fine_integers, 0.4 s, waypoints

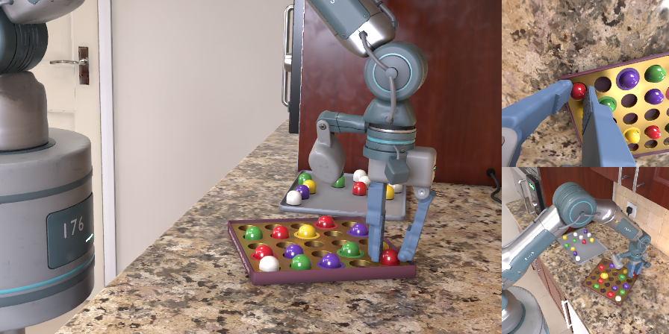R 656 -36 28, -1 0 -100, -100 6 1, 24. Camera 727 -976 361, -26 94 -23, 96 27 2
65644,-3607,2758,21455,-22845,-153,2365

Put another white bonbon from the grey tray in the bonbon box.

65603,-3603,3175,21455,-22843,-154,2966
